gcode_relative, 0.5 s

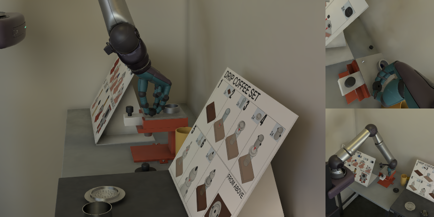R 540 -149 114, -4 -4 -100, 78 62 -6, 19, tips 15 29 124, 23 64 125, 7 63 125, -10 43 56, -22 42 51. Base. Camera 475 -1520 509, 7 96 -28, 100 -7 -1

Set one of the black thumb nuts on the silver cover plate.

G91 G1 X-2.3 Y0.5 Z0.0 A-0.3 B-0.1 C-23.3 S3.7
M100 (thumb) 1.4 8.9 -6.0
M100 (index) -0.1 -4.1 -2.3
M100 (middle) 0.0 -4.5 -2.8
